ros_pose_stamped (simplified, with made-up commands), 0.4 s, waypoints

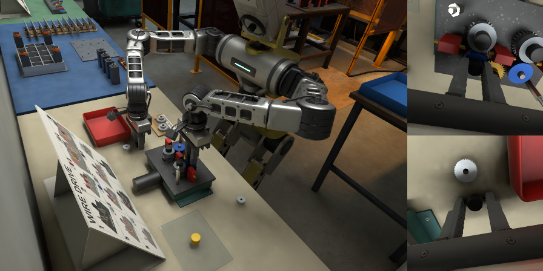R 470 -118 834, 1 0 -100, -14 -99 0, 31. L 425 117 922, 0 0 -100, -15 -99 0, 20. Base. Camera 857 584 1517, -56 -55 -62, -75 65 10
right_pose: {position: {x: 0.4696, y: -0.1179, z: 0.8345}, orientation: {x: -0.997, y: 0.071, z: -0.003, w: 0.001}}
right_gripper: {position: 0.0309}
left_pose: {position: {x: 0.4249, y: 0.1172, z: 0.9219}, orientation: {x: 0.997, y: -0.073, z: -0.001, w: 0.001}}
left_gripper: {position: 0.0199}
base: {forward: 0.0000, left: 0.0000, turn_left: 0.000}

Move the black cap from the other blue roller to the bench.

right_pose: {position: {x: 0.4664, y: -0.1076, z: 0.8724}, orientation: {x: -0.997, y: 0.071, z: -0.003, w: 0.000}}
right_gripper: {position: 0.0439}
left_pose: {position: {x: 0.4246, y: 0.1212, z: 0.9371}, orientation: {x: 0.997, y: -0.073, z: -0.001, w: 0.002}}
left_gripper: {position: 0.0000}
